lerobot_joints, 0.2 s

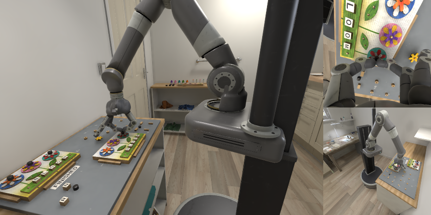R joints -4 28 17 119 -25 41 -14, 498 148 58, 0 -1 -100, 82 57 0, 0, tips 0 -15 156, 30 118 163, 0 7 158, -30 119 162. Torso joints 725. Base. Camera -38 593 401, 52 -79 -32, -84 -54 -5
{"j1.pos": -4.3, "j2.pos": 27.8, "j3.pos": 16.9, "j4.pos": 119.1, "j5.pos": -24.9, "j6.pos": 40.6, "j7.pos": -14.0, "grip.pos": 0, "thumb_x.pos": 0.0, "thumb_y.pos": -15.3, "thumb_z.pos": 155.6, "index_x.pos": 30.3, "index_y.pos": 118.0, "index_z.pos": 162.8, "middle_x.pos": 0.0, "middle_y.pos": 7.4, "middle_z.pos": 157.5, "ring_x.pos": -30.3, "ring_y.pos": 119.4, "ring_z.pos": 161.8, "t1.pos": 725.0, "forward.pos": 0.0, "left.pos": 0.0, "turn_left.pos": 0.0}

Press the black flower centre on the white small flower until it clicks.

{"j1.pos": -3.9, "j2.pos": 27.5, "j3.pos": 17.1, "j4.pos": 119.1, "j5.pos": -24.7, "j6.pos": 41.1, "j7.pos": -14.6, "grip.pos": 13, "thumb_x.pos": 0.0, "thumb_y.pos": -24.3, "thumb_z.pos": 158.6, "index_x.pos": 30.3, "index_y.pos": 123.0, "index_z.pos": 158.8, "middle_x.pos": 0.0, "middle_y.pos": 21.4, "middle_z.pos": 160.5, "ring_x.pos": -30.3, "ring_y.pos": 124.3, "ring_z.pos": 156.8, "t1.pos": 724.7, "forward.pos": 0.0, "left.pos": 0.0, "turn_left.pos": 0.0}
